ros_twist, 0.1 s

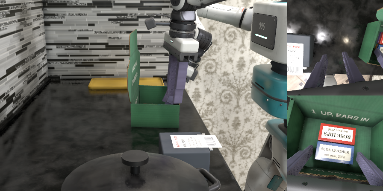R 435 -82 913, 42 -5 -90, -11 -99 0, 116. L 435 170 1022, 7 -10 -99, 25 -96 11, 40. Base. Camera 539 1078 1291, -2 -96 -28, -100 2 0

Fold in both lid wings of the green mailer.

right_twist: {linear: {x: -0.009, y: 0.000, z: 0.143}, angular: {x: 0.00, y: 0.00, z: 0.00}}
right_gripper: {position: 0.116}
left_twist: {linear: {x: 0.000, y: 0.000, z: 0.000}, angular: {x: 0.00, y: 0.00, z: 0.00}}
left_gripper: {position: 0.040}
cmd_vel: {linear: {x: 0.000, y: 0.000}, angular: {z: 0.00}}
